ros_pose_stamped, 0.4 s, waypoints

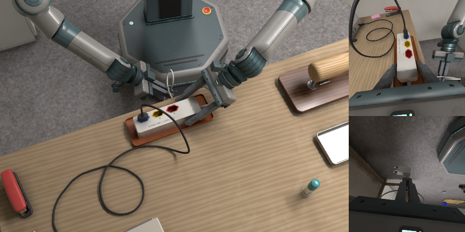R 566 -127 632, 8 65 -75, -100 8 -3, 7. L 747 -111 830, 12 -75 -66, -99 -17 0, 74. Camera 1322 -265 2015, -43 9 -90, 20 98 0
right_pose: {position: {x: 0.5665, y: -0.1274, z: 0.6319}, orientation: {x: -0.638, y: 0.685, z: 0.226, w: 0.269}}
right_gripper: {position: 0.0075}
left_pose: {position: {x: 0.7472, y: -0.1109, z: 0.8300}, orientation: {x: 0.695, y: -0.587, z: 0.316, w: 0.269}}
left_gripper: {position: 0.0738}

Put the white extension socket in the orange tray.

right_pose: {position: {x: 0.5631, y: -0.1686, z: 0.7827}, orientation: {x: -0.813, y: 0.534, z: 0.098, w: 0.212}}
right_gripper: {position: 0.0000}
left_pose: {position: {x: 0.7418, y: -0.0802, z: 0.8941}, orientation: {x: 0.695, y: -0.587, z: 0.316, w: 0.269}}
